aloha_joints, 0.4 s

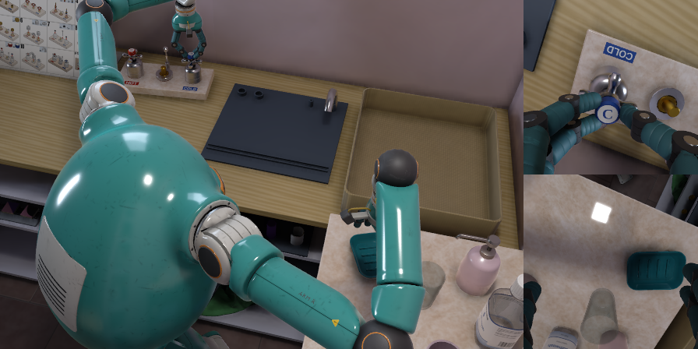R joints 10 94 42 127 -67 111 166, 303 -382 254, 0 1 -100, 50 87 0, 126, tips 0 -75 146, 12 74 147, -12 74 147. L joints 89 92 -74 71 -77 84 148, 506 553 137, 0 0 -100, -85 53 0, 15, tips 0 16 145, 12 -17 146, -12 -16 146. Torso joints 425. Base. Camera -314 -738 1187, 45 51 -73, 76 -65 1
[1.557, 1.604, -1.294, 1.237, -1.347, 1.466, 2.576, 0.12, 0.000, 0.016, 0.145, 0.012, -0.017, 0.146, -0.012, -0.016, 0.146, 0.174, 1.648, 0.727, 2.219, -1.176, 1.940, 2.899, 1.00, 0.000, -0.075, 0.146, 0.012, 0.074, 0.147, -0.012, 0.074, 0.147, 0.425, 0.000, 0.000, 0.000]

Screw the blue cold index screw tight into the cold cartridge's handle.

[1.542, 1.600, -1.298, 1.238, -1.346, 1.447, 2.576, 0.00, 0.000, 0.004, 0.141, 0.012, -0.008, 0.143, -0.012, -0.006, 0.143, 0.174, 1.648, 0.727, 2.219, -1.176, 1.941, 2.899, 1.00, 0.000, -0.075, 0.146, 0.012, 0.074, 0.147, -0.012, 0.074, 0.147, 0.425, 0.000, 0.000, 0.000]
